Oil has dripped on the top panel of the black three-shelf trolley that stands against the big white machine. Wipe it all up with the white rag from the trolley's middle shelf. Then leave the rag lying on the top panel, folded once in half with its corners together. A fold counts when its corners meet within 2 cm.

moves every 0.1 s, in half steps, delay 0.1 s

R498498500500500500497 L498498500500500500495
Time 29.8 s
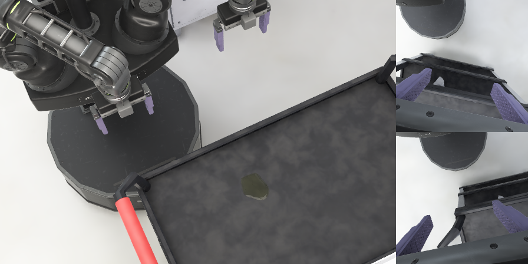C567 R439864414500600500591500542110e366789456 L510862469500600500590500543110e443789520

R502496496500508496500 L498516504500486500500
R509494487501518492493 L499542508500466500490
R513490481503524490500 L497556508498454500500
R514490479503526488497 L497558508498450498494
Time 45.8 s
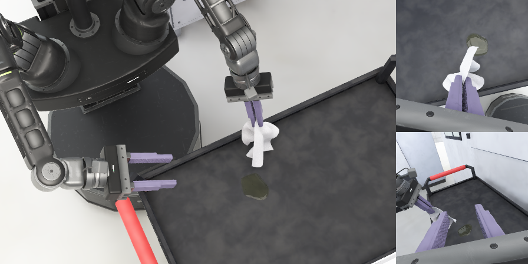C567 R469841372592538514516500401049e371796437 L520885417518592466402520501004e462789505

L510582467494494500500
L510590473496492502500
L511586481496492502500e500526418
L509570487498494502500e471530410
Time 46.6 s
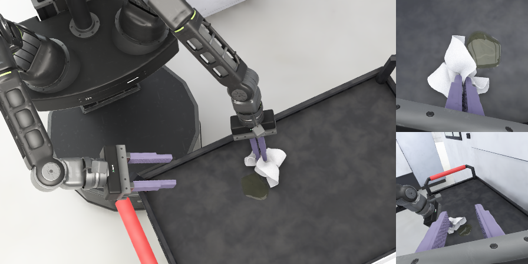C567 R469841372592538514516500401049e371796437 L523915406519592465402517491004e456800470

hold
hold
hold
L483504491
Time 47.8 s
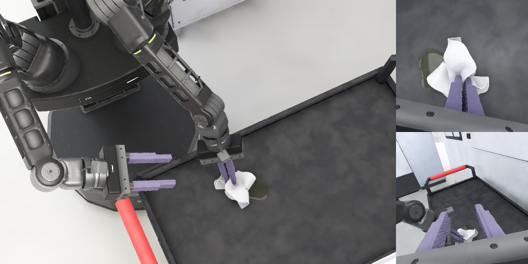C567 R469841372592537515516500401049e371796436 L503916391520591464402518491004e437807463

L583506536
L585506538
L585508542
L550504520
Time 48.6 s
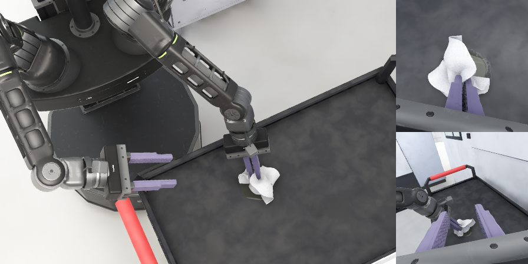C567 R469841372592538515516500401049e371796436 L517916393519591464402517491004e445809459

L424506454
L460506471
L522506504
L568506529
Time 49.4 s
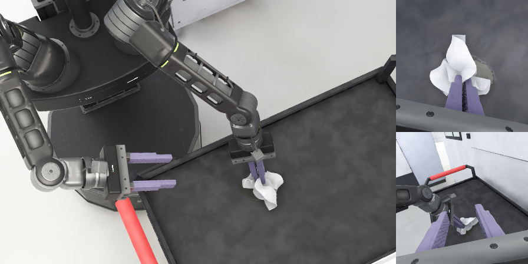C567 R469841372592538514516500401049e371796436 L524916392518591464402515490004e446813454

hold
hold
hold
hold
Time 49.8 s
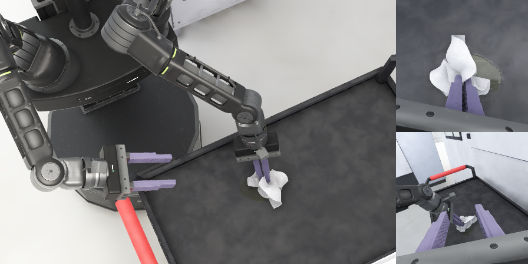C567 R469841372592537515516500401049e371796436 L525916392519591464402517491004e443818451

L490506503500492498500
L471506494498480494500
L453506488493474492500
L447506486493472492500
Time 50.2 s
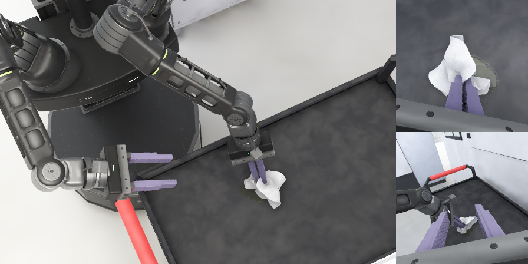C567 R469841372592538515516500401049e371796436 L521916391525590463404519481004e438819451

L447506486491472493500
L449506486489472493500
L449506486489472493500
L449506486489472493500
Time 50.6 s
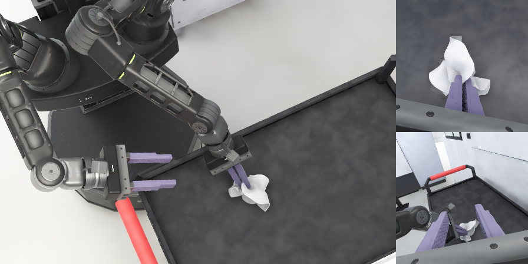C567 R469841372592538515516500401049e371796436 L510916387538584463411522459004e421824454

L478506496492480495500
L527508516496492498500
L564508529
L579508534500498502500
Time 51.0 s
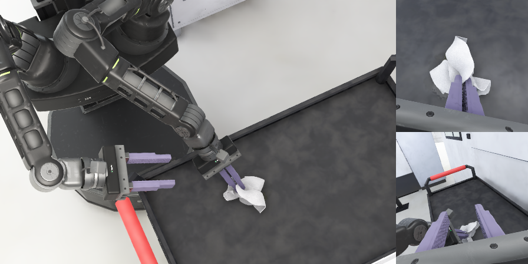C567 R469841372592537515516500401049e371796436 L510916387545581463417523449004e412829455

L579508536
L579508536
R500498502 L548508520
L489506489
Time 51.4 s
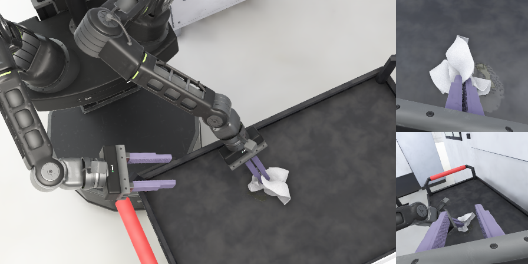C567 R469841372592537515516500401049e371796436 L526916392545581462417522448004e427823452

L447506466
L432506455
L432506455
R500498502 L432508455
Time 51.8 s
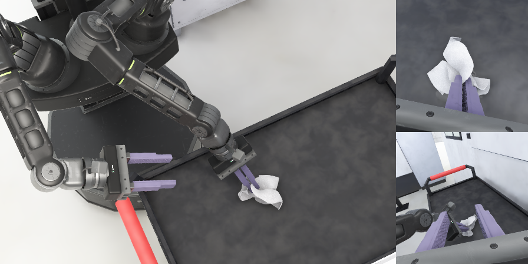C567 R469841372592538515516500401049e371796436 L516916385546581463418522448004e420827452

L464508473
L520508504
L562508525
L579508534
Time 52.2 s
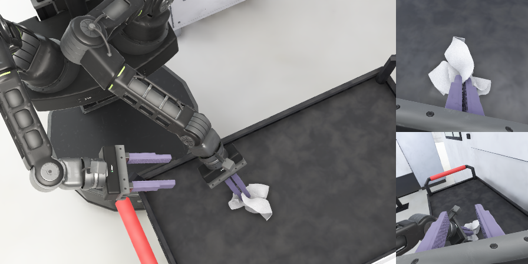C567 R469841372592537514516500401049e371796436 L513916381545581463417522448004e416831452

L579508536
L579508536
L548506518
L489506487
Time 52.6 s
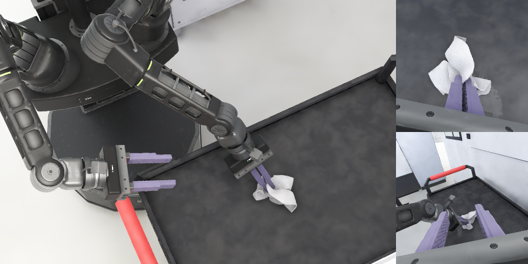C567 R469841372592537515516500401049e371796436 L529916387545581462417522448004e430825449

L449506464
L433506457
L433508457
L433508457
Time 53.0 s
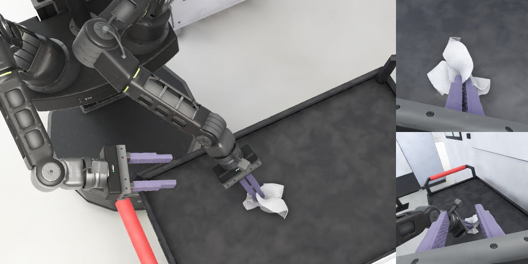C567 R469841372592537515516500401049e371796436 L519916379546581463418522448004e424829449

L464508473
L520508502
L562508523
L579508534
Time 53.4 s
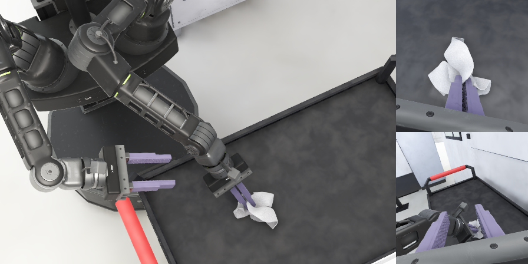C567 R469841372592537514516500401049e371796436 L516916375545581463417522448004e420833448

L579508538
L579508536
L548508520
L489508491
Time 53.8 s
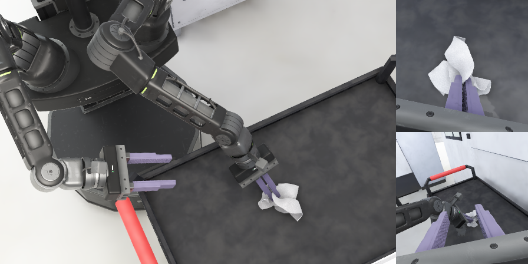C567 R469841372592537515516500401049e371796436 L532916380545581462417522448004e433828446

L447508468
L431508457
L431508457
L431508457
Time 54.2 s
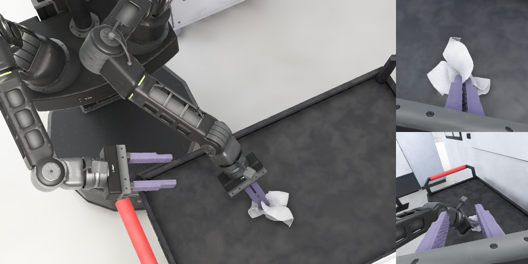C567 R469841372592537515516500401049e371796436 L522916373546581463418522448004e428832446

L446508470
L473508488
L492508499
hold
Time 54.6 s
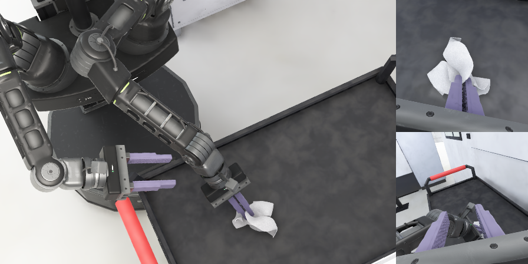C567 R469841372592537515516500401049e371796436 L513916367546581463418523448004e421837446

hold
L507508508
L530508528
L556508548
